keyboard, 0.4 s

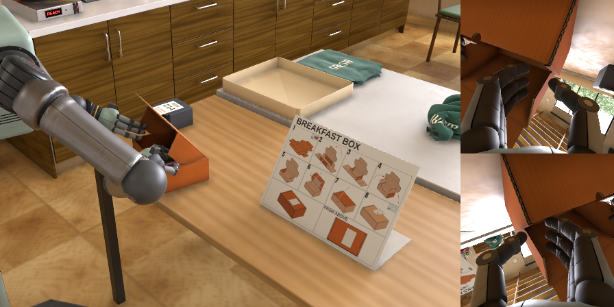R -193 903 1484, 44 41 80, -77 -29 57, 28, tips 0 -25 144, 23 21 147, 0 21 147, -23 20 147. L -310 895 1677, 92 40 2, -15 30 94, 30, tips 0 27 145, 23 -20 146, 0 -21 147, -23 -21 147. Base. Camera 1011, 0 51 86, 100 0 0

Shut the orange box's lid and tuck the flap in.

R> a19 r45 s37 k10 q1 j3 z2 thumb 0 8 0 L> a43 r45 w2 i2 e2 j10 thumb 0 -5 0
